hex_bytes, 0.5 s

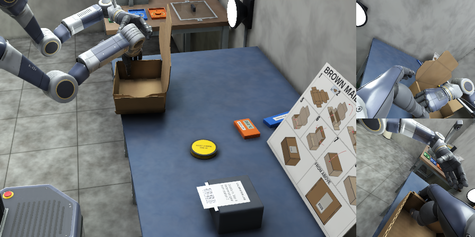R -189 782 1505, -1 100 8, -17 -8 98, 4, tips 16 38 122, 21 58 125, 4 57 123, -13 59 120, -27 62 109. L -172 665 1617, 7 21 -98, -100 0 -8, 96, tips 15 12 123, 21 -105 124, 4 -107 125, -12 -107 122, -28 -103 103. Base. Camera 1638, 0 55 83, 100 0 0

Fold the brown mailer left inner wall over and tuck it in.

80180E6817F7804802A6C7FF6DC81E8009048147FD8E581D8008B580C7F98C58007FC7FA7FE800800800000800800800800800800800800800800800800800800800800800800
